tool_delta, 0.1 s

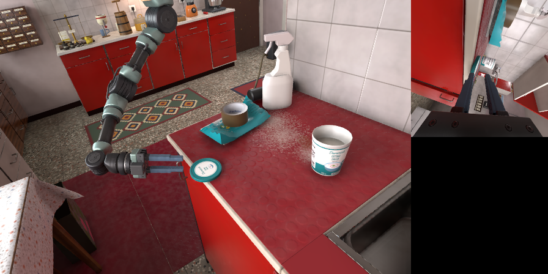R -144 465 543, 99 13 -2, 13 -97 21, 25. Camera 492, -8 57 82, 99 14 0

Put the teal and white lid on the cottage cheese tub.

R503486504493490513501
